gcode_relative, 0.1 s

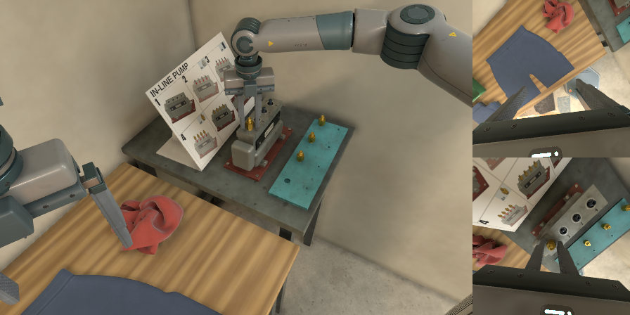R 749 -30 169, 0 0 -100, -43 -90 0, 31. L 411 437 394, 0 0 -100, 0 -100 0, 128. Base. Camera 150 325 752, 62 -31 -72, -50 -87 -5

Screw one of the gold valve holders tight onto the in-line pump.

T1 G91 G1 X0.7 Y0.4 Z0.1 A0.0 B0.1 C5.0 S31.5
